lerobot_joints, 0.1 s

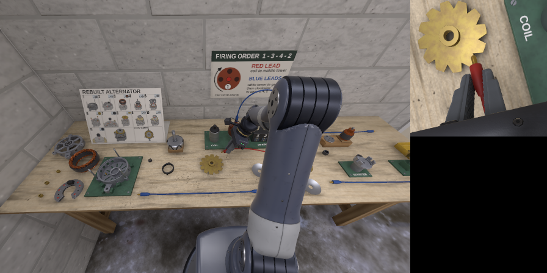R joints 10 37 89 27 63 67, 495 17 76, -3 42 -91, 100 -1 -4, 14. Torso joints 436. Base. Head -2 46. Camera 22 150 663, 69 -3 -72, -4 -100 0
{"j1.pos": 9.8, "j2.pos": 36.7, "j3.pos": 89.2, "j4.pos": 27.1, "j5.pos": 63.2, "j6.pos": 66.6, "grip.pos": 12, "t1.pos": 436.2, "forward.pos": 0.0, "left.pos": 0.0, "turn_left.pos": 0.0, "pan.pos": -2.3, "tilt.pos": 45.9}

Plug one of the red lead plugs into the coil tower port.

{"j1.pos": -1.8, "j2.pos": 31.7, "j3.pos": 88.8, "j4.pos": 13.0, "j5.pos": 56.7, "j6.pos": 85.6, "grip.pos": 1, "t1.pos": 436.1, "forward.pos": -0.1, "left.pos": 0.0, "turn_left.pos": 0.0, "pan.pos": -2.2, "tilt.pos": 46.0}
